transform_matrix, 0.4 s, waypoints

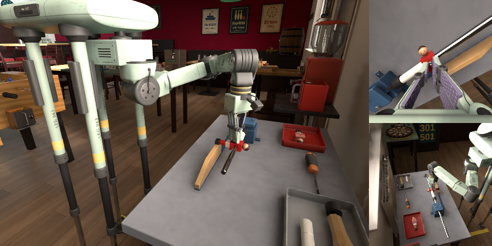R 593 17 877, 0 0 -100, -60 -80 0, 8. Base. Camera 700 -638 1177, -39 85 -36, 91 41 -1
matrix: 0.802 -0.598 0.000 0.593 -0.598 -0.802 -0.003 0.017 0.002 0.003 -1.000 0.877; gripper: 0.008
base: 0.000 0.000 0.000

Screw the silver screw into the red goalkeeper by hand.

matrix: -0.048 -0.999 -0.004 0.599 -0.999 0.048 -0.002 0.020 0.003 0.003 -1.000 0.877; gripper: 0.005
